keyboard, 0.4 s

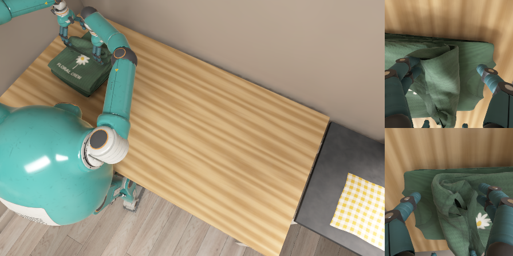R -413 1047 839, 2 100 0, -55 1 -84, 100, tips 0 -59 146, 12 58 147, -12 58 147. L -588 1046 951, 0 100 0, 55 0 84, 99, tips 0 59 146, 12 -58 147, -12 -57 147. Base. Camera 1958, 0 92 39, 100 0 0

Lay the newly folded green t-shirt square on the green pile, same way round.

R> a7 r11 s4 i2 l1 x6 thumb 0 4 0 index 0 -2 0 middle 0 -2 0 L> a1 r11 s8 i2 l1 x6 thumb 0 -4 0 index 0 3 0 middle 0 2 0
